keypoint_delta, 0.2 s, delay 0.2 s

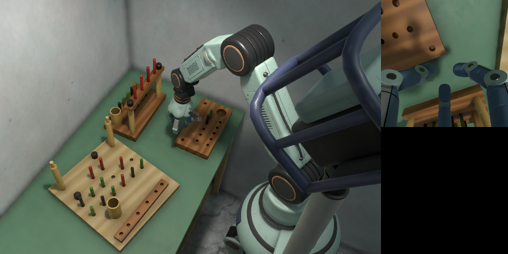R 31 1074 848, -4 100 -4, -97 -5 -24, 28, tips 0 -22 146, 19 11 146, -19 11 146. Camera 1207, 6 78 62, 100 -7 0

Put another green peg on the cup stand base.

R418498435498500517508501491t500499500i500500500m500500500
